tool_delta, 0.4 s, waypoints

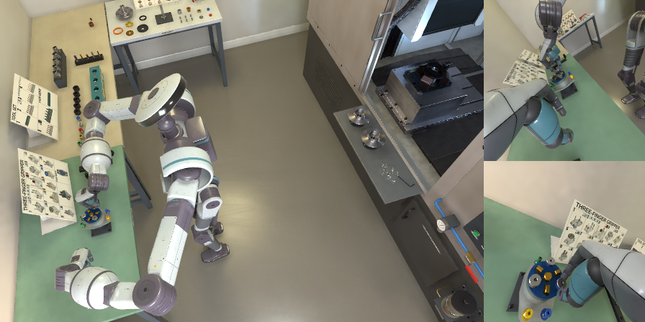R -865 1652 790, 0 100 -1, -100 1 7, 9, tips 19 36 153, 25 75 156, 9 55 88. L -780 1611 467, 0 100 -1, 34 0 -94, 19, tips 22 -31 153, 23 -85 155, 9 -55 93. Base. Camera 1805, -4 84 53, 100 5 0

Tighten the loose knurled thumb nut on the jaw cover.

R501500500500499500507t498495500i502505500m500500499 L500500500500500501499t500500500i500500500m500500500 B500501500
